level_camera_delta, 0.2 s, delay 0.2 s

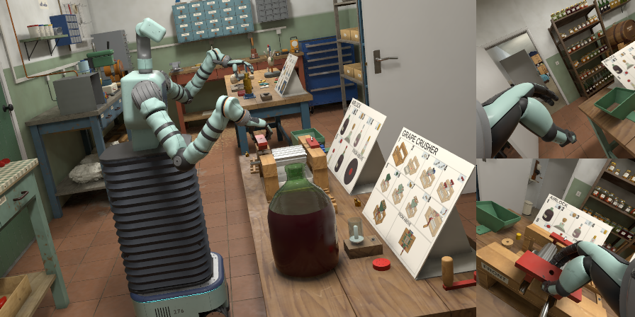R 21 455 1823, 5 93 35, 100 -6 3, 29, tips 11 17 104, 20 58 105, 5 59 106. L -6 289 2532, 33 86 -38, -93 37 3, 62, tips 13 -1 104, 20 -77 105, 5 -76 105. Base. Camera 1409, -4 27 96, 99 15 0

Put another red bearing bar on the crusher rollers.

R500531501499501500485t503517496i499492498m500492497 L500500500500500500499t500500500i500500500 B500500500
